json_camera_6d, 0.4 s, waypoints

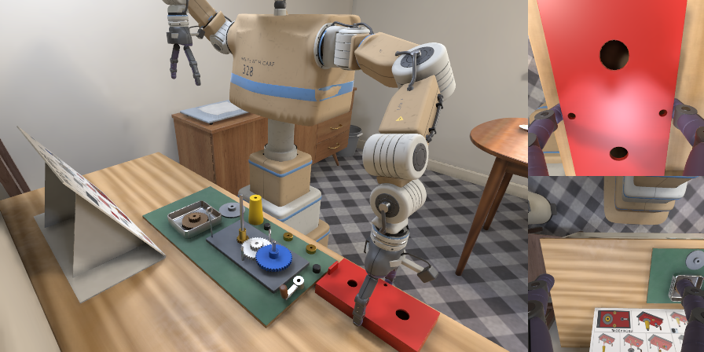R -251 -313 989, 1 88 47, 68 34 -65, 126, tips 0 -74 146, 0 74 147. L 217 243 613, 1 88 47, -71 33 -62, 101, tips 0 60 147, 0 -57 147. Base. Camera 522, 0 -88 -47
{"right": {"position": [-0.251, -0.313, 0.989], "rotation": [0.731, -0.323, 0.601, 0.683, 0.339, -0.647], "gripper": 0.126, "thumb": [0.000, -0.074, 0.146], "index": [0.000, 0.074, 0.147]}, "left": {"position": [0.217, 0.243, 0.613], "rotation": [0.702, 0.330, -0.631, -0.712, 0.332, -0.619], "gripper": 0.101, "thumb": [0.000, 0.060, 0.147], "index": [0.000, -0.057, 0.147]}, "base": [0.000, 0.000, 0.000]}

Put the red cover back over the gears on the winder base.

{"right": {"position": [-0.251, -0.313, 0.989], "rotation": [0.730, -0.321, 0.603, 0.683, 0.339, -0.647], "gripper": 0.126, "thumb": [0.000, -0.074, 0.146], "index": [0.000, 0.074, 0.147]}, "left": {"position": [0.216, 0.237, 0.611], "rotation": [0.702, 0.329, -0.631, -0.712, 0.329, -0.620], "gripper": 0.085, "thumb": [0.000, 0.038, 0.146], "index": [0.000, -0.025, 0.145]}, "base": [0.001, 0.000, 0.000]}
